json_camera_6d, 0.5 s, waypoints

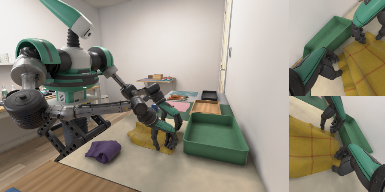R 75 205 601, 5 97 22, 89 -14 43, 27, tips 14 25 124, 21 67 125, 4 68 125, -13 67 122, -28 70 109. L 131 166 735, 4 98 20, -86 -7 51, 31, tips 14 -23 125, 21 -69 126, 4 -70 126, -12 -71 121, -28 -73 109. Base. Camera 352, -4 -97 -22
{"right": {"position": [0.075, 0.205, 0.601], "rotation": [-0.455, -0.177, 0.873, 0.889, -0.142, 0.435], "gripper": 0.027, "thumb": [0.014, 0.025, 0.124], "index": [0.021, 0.067, 0.125], "middle": [0.004, 0.068, 0.125], "ring": [-0.013, 0.067, 0.122], "little": [-0.028, 0.070, 0.109]}, "left": {"position": [0.131, 0.166, 0.735], "rotation": [-0.514, 0.191, -0.836, -0.857, -0.073, 0.510], "gripper": 0.031, "thumb": [0.014, -0.023, 0.125], "index": [0.021, -0.069, 0.126], "middle": [0.004, -0.070, 0.126], "ring": [-0.012, -0.071, 0.121], "little": [-0.028, -0.073, 0.109]}, "base": [0.000, 0.000, 0.000]}

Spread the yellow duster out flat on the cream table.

{"right": {"position": [0.074, 0.209, 0.600], "rotation": [-0.454, -0.178, 0.873, 0.890, -0.143, 0.434], "gripper": 0.010, "thumb": [0.016, 0.038, 0.121], "index": [0.021, 0.061, 0.124], "middle": [0.004, 0.064, 0.124], "ring": [-0.013, 0.063, 0.121], "little": [-0.028, 0.065, 0.109]}, "left": {"position": [0.136, 0.169, 0.722], "rotation": [-0.585, 0.181, -0.791, -0.810, -0.088, 0.579], "gripper": 0.031, "thumb": [0.015, -0.024, 0.125], "index": [0.021, -0.069, 0.126], "middle": [0.004, -0.070, 0.126], "ring": [-0.012, -0.071, 0.121], "little": [-0.027, -0.073, 0.109]}, "base": [0.000, 0.000, 0.000]}
